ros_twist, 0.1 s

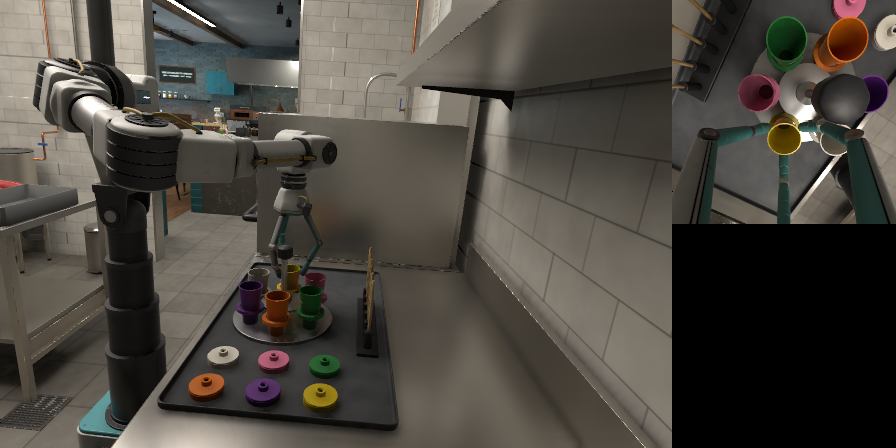R 483 -132 92, 0 0 -100, -100 -3 0, 47, tips 0 -29 199, 27 16 200, -25 14 200. Base. Camera 639 -1026 462, -6 96 -26, 100 8 6

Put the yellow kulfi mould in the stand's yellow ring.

twist: {linear: {x: 0.000, y: 0.004, z: 0.060}, angular: {x: 0.00, y: 0.00, z: 0.00}}
gripper: {position: 0.055}
thumb: {thumb_x: 0.000, thumb_y: -0.039, thumb_z: 0.000}
index: {index_x: 0.029, index_y: 0.018, index_z: -0.001}
middle: {middle_x: -0.034, middle_y: 0.023, middle_z: -0.001}
cmd_vel: {linear: {x: 0.000, y: 0.000}, angular: {z: 0.00}}
